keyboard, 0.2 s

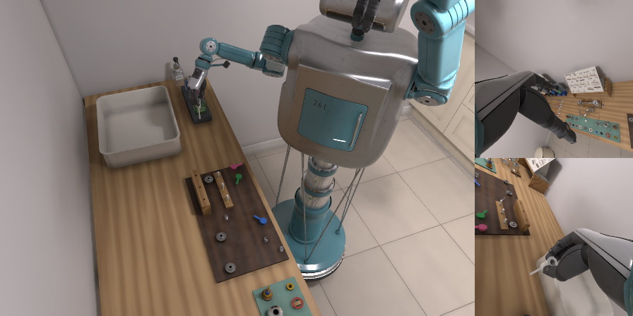R -163 913 1125, -4 100 -6, -54 -7 -84, 11, tips 16 32 124, 24 57 125, 7 59 125. L 214 266 556, -9 98 -16, 46 19 87, 96, tips 15 12 123, 21 -106 124, 4 -106 125. Base. Camera 1133, 0 75 66, 100 0 0

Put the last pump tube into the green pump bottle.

R> a6 r5 w55 e6 x11
